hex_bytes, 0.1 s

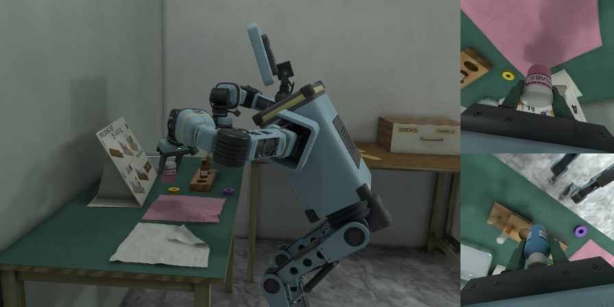R -36 364 1784, 0 100 0, 65 -1 -76, 40. L -211 396 1462, -26 92 30, -75 0 -66, 52. Base. Camera 1316, 1 22 98, 100 -3 0

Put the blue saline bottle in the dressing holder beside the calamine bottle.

70D8437D1800800800B3E8008008008008008009C9800800800
